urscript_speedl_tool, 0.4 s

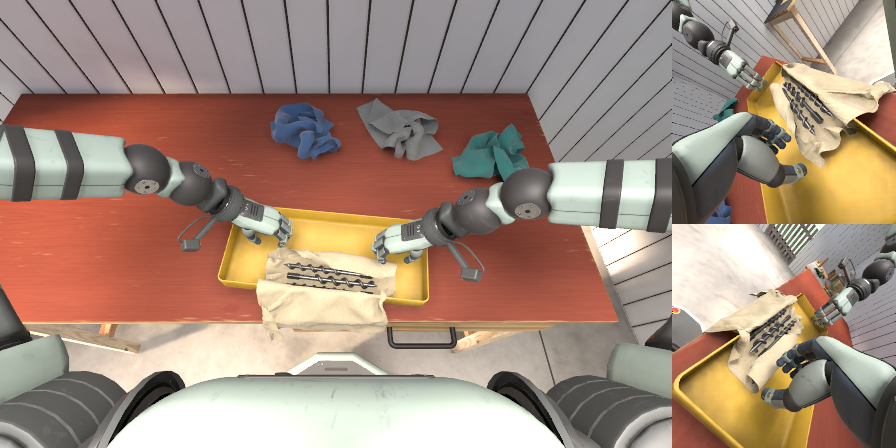R 118 596 237, 0 100 -1, -100 0 7, 34, tips 13 16 104, 17 63 105, 3 63 105, -11 63 102. L -135 594 275, 0 100 0, -100 0 5, 34, tips 13 -16 104, 17 -63 105, 4 -63 105, -10 -63 102. Base. Head 0 62. Camera 1514, 0 88 47, 100 0 0

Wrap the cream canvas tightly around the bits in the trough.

speedl(in_tool([0.003, -0.004, 0.010, -0.23, -0.04, 0.01]), a=5) # right
rq_move(146) # right
set_thumb([0.000, 0.000, 0.000]) # right
set_index([0.000, 0.000, 0.000]) # right
set_middle([0.000, 0.000, 0.000]) # right
set_ring([0.000, 0.000, 0.000]) # right
speedl(in_tool([0.000, 0.000, 0.000, 0.00, 0.00, 0.00]), a=5) # left
rq_move(147) # left
set_thumb([0.000, 0.000, 0.000]) # left
set_index([0.000, 0.000, 0.000]) # left
set_middle([0.000, 0.000, 0.000]) # left
set_ring([0.000, 0.000, 0.000]) # left
set_base([0.000, 0.000, 0.000])
set_head([0.00, 0.00])
